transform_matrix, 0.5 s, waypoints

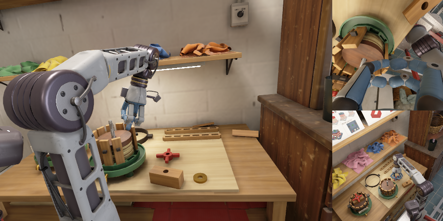R 566 -7 204, -20 33 -92, -87 -49 1, 0, tips 0 -2 146, 18 12 110, -18 10 109, -18 -11 109. Base. Camera -54 -240 458, 94 14 -31, 11 -99 -11
matrix: 0.446 -0.873 -0.196 0.566 -0.808 -0.487 0.331 -0.007 -0.384 0.011 -0.923 0.204; gripper: 0.000; thumb: 0.000 -0.002 0.146; index: 0.018 0.012 0.110; middle: -0.018 0.010 0.109; ring: -0.018 -0.011 0.109
base: 0.000 0.000 0.000

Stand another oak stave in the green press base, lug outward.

gripper: 0.060; thumb: 0.019 -0.063 0.151; index: 0.018 0.018 0.122; middle: -0.018 0.011 0.108
